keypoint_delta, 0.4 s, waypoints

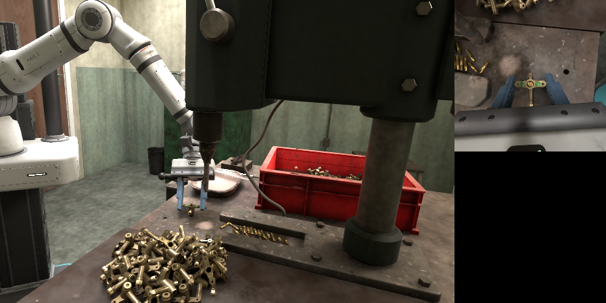R -76 338 719, 2 81 -59, -99 7 7, 48. Camera 364, 1 26 97, 100 -5 0

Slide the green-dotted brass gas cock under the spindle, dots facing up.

R500500500512500499488501501
